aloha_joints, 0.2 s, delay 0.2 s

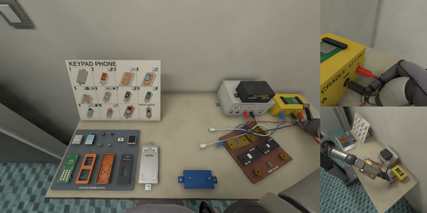R joints 122 62 -12 58 38 4 -4, 463 -690 33, 61 0 -79, 0 -100 0, 0, tips 11 31 106, 14 43 105, 6 36 63, -9 34 55. Torso joints 741. Base. Camera 123 -3 587, 61 0 -79, 0 -100 0
[2.122, 1.079, -0.213, 1.008, 0.658, 0.063, -0.076, 0.00, 0.011, 0.031, 0.106, 0.014, 0.043, 0.105, 0.006, 0.036, 0.063, -0.009, 0.034, 0.055, 0.741, 0.000, 0.000, 0.000]

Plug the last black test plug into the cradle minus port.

[2.048, 1.027, -0.198, 0.968, 0.700, 0.044, -0.042, 0.00, 0.014, 0.051, 0.098, 0.017, 0.027, 0.098, 0.006, 0.036, 0.060, -0.009, 0.034, 0.053, 0.741, 0.000, 0.000, 0.000]
